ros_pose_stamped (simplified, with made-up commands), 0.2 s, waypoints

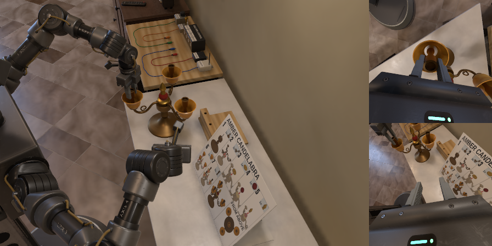R 479 -375 376, 46 59 -67, 79 -62 0, 44. L 564 84 238, -1 0 -100, 89 46 -1, 31. Base. Camera 110 -967 1215, 40 57 -72, 82 -58 -1
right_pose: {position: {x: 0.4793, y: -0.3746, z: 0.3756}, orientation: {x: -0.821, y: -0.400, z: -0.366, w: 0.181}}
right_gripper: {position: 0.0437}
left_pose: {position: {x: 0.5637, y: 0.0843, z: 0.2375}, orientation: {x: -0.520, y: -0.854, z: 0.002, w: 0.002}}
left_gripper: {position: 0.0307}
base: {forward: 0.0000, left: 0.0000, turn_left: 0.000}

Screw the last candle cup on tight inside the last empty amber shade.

right_pose: {position: {x: 0.4795, y: -0.3747, z: 0.3755}, orientation: {x: -0.821, y: -0.400, z: -0.366, w: 0.181}}
left_pose: {position: {x: 0.5638, y: 0.0841, z: 0.2374}, orientation: {x: -0.720, y: -0.694, z: 0.001, w: 0.003}}
left_gripper: {position: 0.0000}
base: {forward: 0.0001, left: 0.0000, turn_left: -0.001}
